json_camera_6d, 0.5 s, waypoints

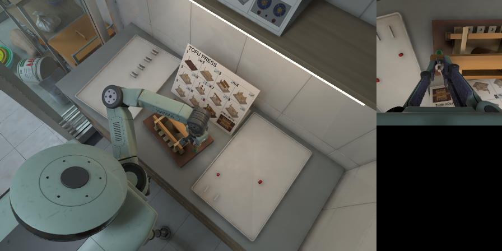R 34 74 1113, -2 39 92, -62 -72 30, 16. Base. Camera 1212, 1 -39 -92
{"arm": {"position": [0.034, 0.074, 1.113], "rotation": [-0.782, 0.568, -0.255, -0.623, -0.724, 0.297], "gripper": 0.016}, "base": [0.000, 0.000, 0.000]}

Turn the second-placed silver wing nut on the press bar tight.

{"arm": {"position": [0.034, 0.074, 1.113], "rotation": [-0.782, 0.569, -0.256, -0.623, -0.723, 0.297], "gripper": 0.028}, "base": [0.000, 0.000, 0.000]}
